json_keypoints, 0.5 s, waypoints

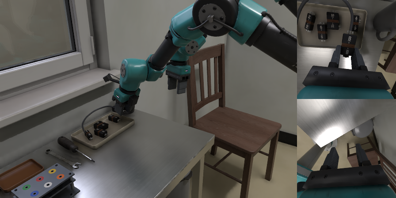R 628 -8 916, 3 7 -100, 87 -50 -1, 49. L 796 148 860, 37 -9 -92, -25 -97 0, 31. Camera 267 917 1313, 43 -81 -41, -89 -46 -3
{"right": {"points": [623.7, -17.1, 1035.6, 597.8, 8.6, 916.2, 657.8, -25.6, 915.8]}, "left": {"points": [751.6, 159.7, 970.4, 790.0, 123.7, 859.6, 802.7, 172.9, 859.7]}}

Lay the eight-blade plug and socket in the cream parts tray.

{"right": {"points": [622.9, -17.6, 1036.7, 597.1, 8.1, 917.3, 657.1, -26.0, 916.9]}, "left": {"points": [754.0, 152.3, 967.1, 801.2, 135.0, 857.7, 804.1, 154.7, 857.6]}}
